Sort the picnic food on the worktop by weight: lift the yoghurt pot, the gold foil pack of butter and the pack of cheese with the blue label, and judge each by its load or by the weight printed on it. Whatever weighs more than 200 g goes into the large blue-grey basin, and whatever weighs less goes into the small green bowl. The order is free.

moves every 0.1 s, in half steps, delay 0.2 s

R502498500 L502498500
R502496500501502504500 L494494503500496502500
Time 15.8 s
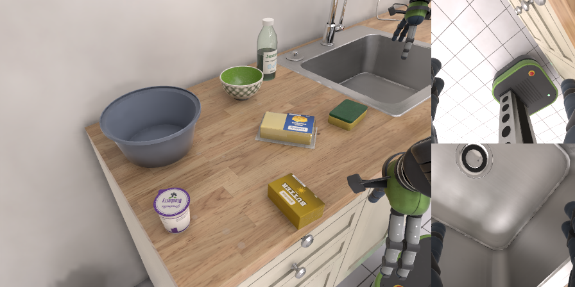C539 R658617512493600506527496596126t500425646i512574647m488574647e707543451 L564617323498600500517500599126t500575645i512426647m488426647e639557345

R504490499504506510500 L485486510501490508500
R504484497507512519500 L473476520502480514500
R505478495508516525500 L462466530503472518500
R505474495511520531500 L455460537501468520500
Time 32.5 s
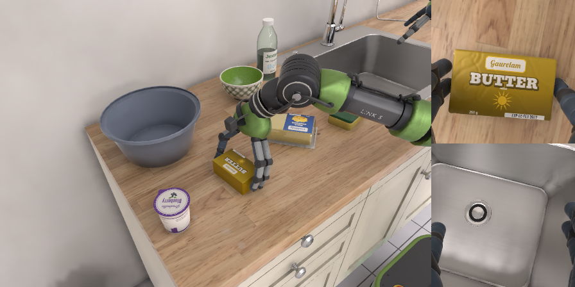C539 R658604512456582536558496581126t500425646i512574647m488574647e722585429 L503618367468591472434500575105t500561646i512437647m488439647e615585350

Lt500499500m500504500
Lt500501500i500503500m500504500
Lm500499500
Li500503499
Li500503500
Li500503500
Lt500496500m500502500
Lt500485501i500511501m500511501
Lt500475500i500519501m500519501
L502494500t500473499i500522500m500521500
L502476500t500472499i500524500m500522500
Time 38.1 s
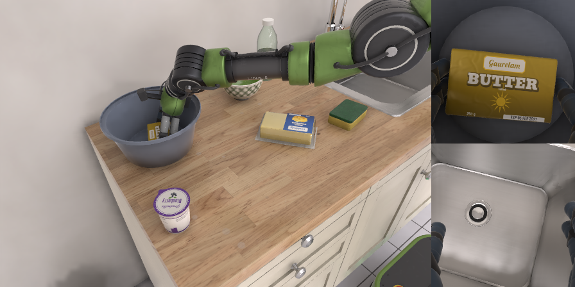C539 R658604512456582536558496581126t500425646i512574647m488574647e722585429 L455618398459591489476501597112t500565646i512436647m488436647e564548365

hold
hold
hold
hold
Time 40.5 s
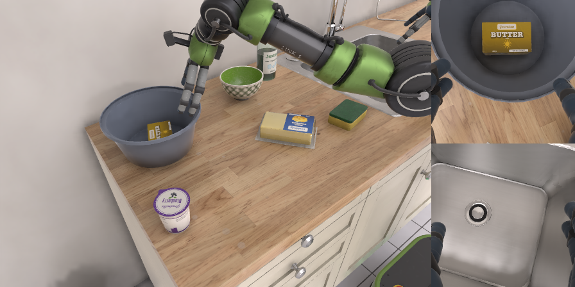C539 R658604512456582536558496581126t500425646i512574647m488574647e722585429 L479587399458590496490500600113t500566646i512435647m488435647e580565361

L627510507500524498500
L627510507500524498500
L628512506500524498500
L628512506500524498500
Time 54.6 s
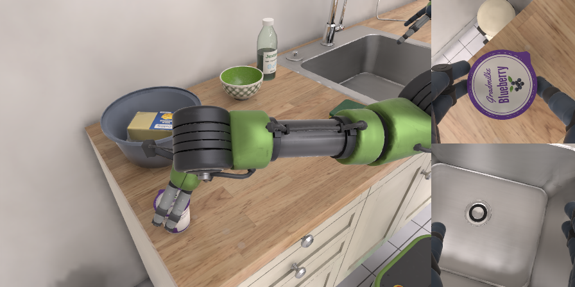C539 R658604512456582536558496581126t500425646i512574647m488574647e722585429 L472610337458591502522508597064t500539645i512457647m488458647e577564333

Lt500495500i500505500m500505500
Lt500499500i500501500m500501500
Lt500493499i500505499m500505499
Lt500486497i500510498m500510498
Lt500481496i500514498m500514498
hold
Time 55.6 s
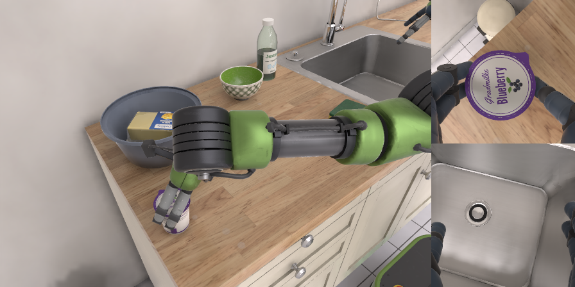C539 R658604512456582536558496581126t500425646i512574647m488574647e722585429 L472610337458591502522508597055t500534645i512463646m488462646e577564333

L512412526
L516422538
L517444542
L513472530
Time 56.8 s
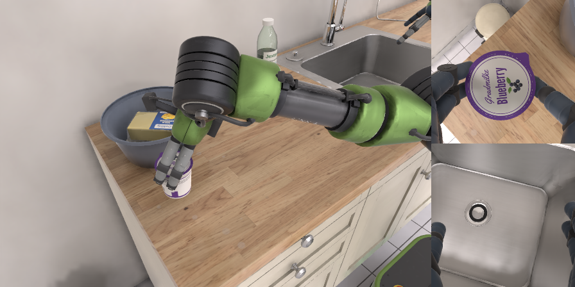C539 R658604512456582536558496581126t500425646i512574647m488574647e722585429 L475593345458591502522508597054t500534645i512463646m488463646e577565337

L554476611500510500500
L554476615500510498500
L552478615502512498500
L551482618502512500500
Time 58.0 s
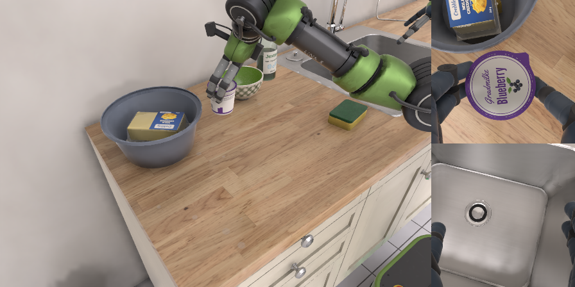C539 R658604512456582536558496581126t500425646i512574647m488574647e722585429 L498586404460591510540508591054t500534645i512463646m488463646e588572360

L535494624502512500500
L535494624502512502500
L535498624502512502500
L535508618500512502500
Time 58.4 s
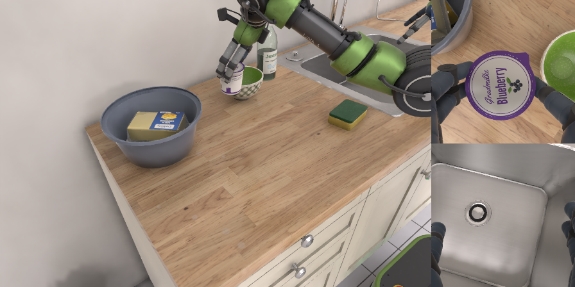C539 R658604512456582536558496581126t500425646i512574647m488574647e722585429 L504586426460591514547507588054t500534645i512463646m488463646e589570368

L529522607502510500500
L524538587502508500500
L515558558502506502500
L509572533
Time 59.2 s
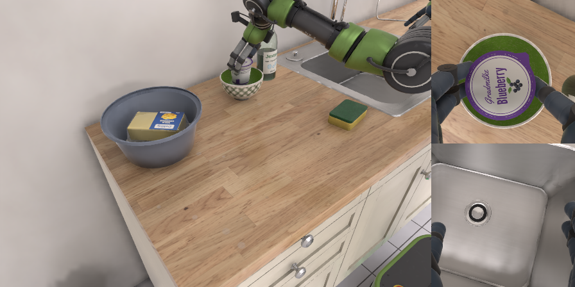C539 R658604512456582536558496581126t500425646i512574647m488574647e722585429 L511600456461590518555507583054t500534645i512463646m488463646e591567380

L504520497
L504508497
hold
hold
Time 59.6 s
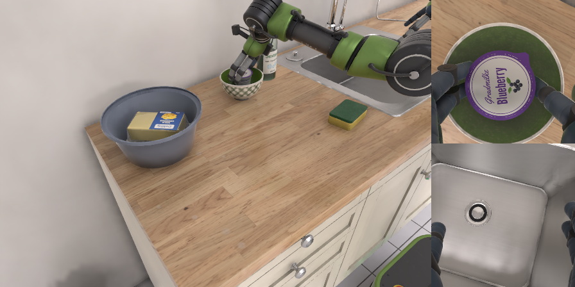C539 R658604512456582536558496581126t500425646i512574647m488574647e722585429 L511607456461590518555507583054t500534645i512463646m488463646e592568379

hold
Lt500491498i500507499m500508499
Lt500501500i500501500m500501500
Lt500502500i500499500m500499500
Lt500502500i500497500m500497500
Lt500502500i500496500m500496500
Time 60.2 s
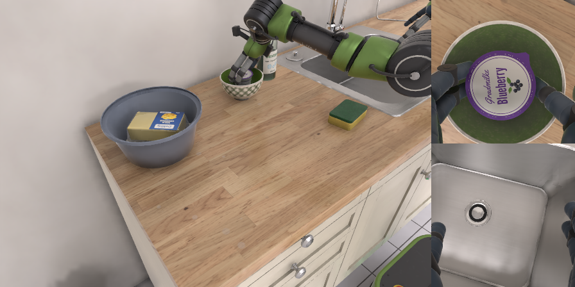C539 R658604512456582536558496581126t500425646i512574647m488574647e722585429 L511608456461590518555507583056t500535645i512463646m488462647e592568379

Lt500506500i500495500m500495500
Li500495500m500497500
Li500496500m500499500
hold
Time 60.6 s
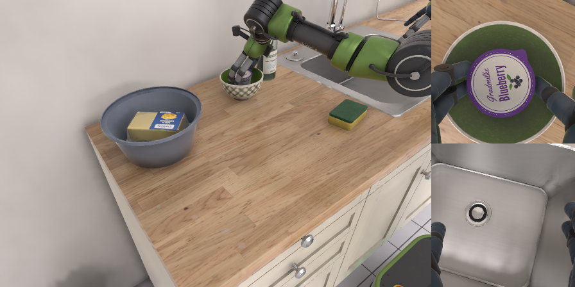C539 R658604512456582536558496581126t500425646i512574647m488574647e722585429 L511607456461590519555507583063t500539645i512458646m488459647e592568379

Li500501500
Li500503500
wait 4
L504476497
L509454495
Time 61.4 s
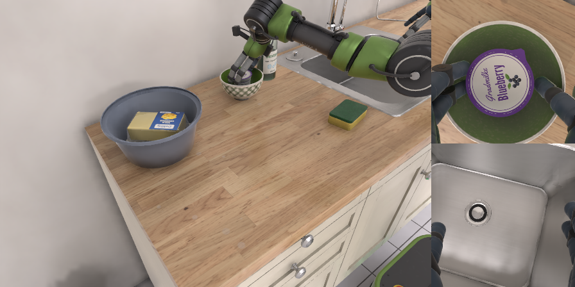C539 R658604512456582536558496581126t500425646i512574647m488574647e722585429 L511607456461590518555507583069t500543645i512457646m488457647e592568379

L522430482
L540422470
L559424450
L573432438
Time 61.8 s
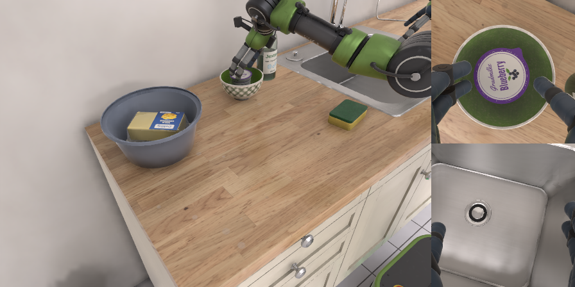C539 R658604512456582536558496581126t500425646i512574647m488574647e722585429 L513599455461590519555507583068t500543645i512458646m488457647e593568379

L580442429
L578450431
L566460441
L551470454
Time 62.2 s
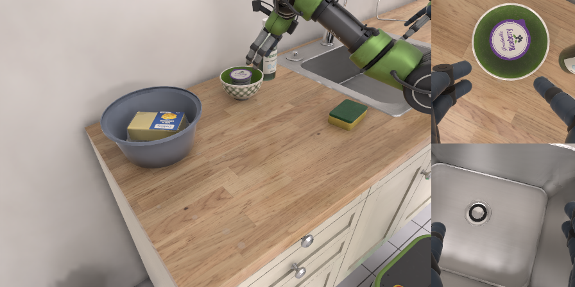C539 R658604512456582536558496581126t500425646i512574647m488574647e722585429 L526588444460590519555507583068t500543645i512458646m488457647e600574374

L530482473
hold
hold
L502500498
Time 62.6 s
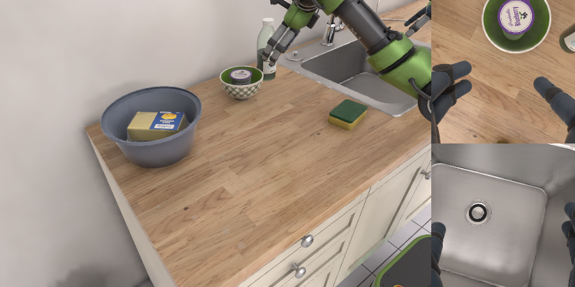C539 R658604512456582536558496581126t500425646i512574647m488574647e722585429 L534583437460590519555507583068t500543645i512458646m488457647e605578369

hold
hold
hold
hold
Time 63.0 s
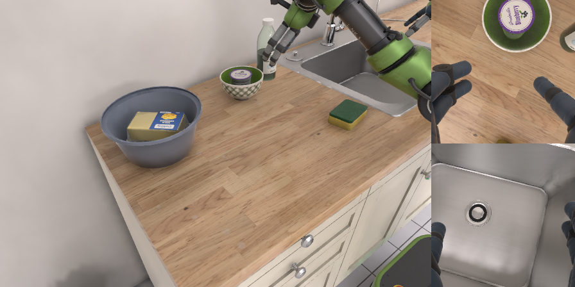C539 R658604512456582536558496581126t500425646i512574647m488574647e722585429 L534583437461590518555507583068t500543645i512458646m488457647e605578369

hold
hold
hold
hold
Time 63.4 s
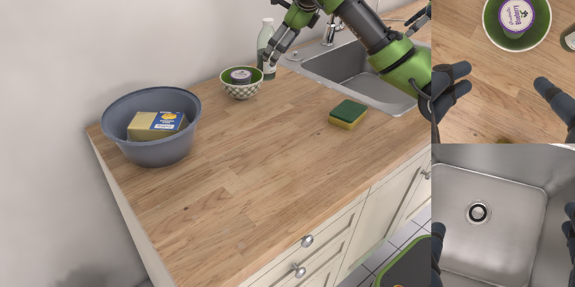C539 R658604512456582536558496581126t500425646i512574647m488574647e722585429 L534583437461590518555507583068t500543645i512458646m488457647e605578369

done
